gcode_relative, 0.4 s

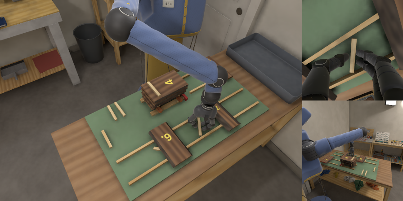R 784 22 34, 0 -1 -100, 18 98 -1, 19, tips 0 -21 176, 15 19 178, -15 21 178. Base. Camera 1326 -326 1032, -59 9 -80, 14 99 1

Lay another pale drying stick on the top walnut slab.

G91 G1 X0.0 Y0.0 Z0.0 A0.0 B0.0 C0.0 S7.0
M100 (thumb) 0.0 5.0 0.0
M100 (index) 0.0 -4.4 -0.2
M100 (middle) 0.0 -4.6 0.0
